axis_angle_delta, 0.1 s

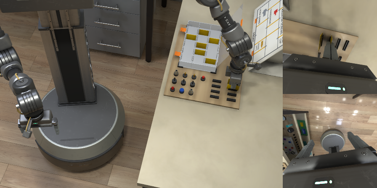R 519 -52 156, 0 0 -100, 0 -100 0, 110. L 278 765 43, 1 5 -100, 95 -30 0, 1. Base. Camera 1341 258 1554, -57 5 -82, 8 100 1

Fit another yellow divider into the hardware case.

right position: 0.0 0.0 0.0
left position: -0.2 -0.2 2.7; rotation: 0.33 -0.90 0.30 0.1; gripper: 0.0
base: 0.0 0.0 0.0
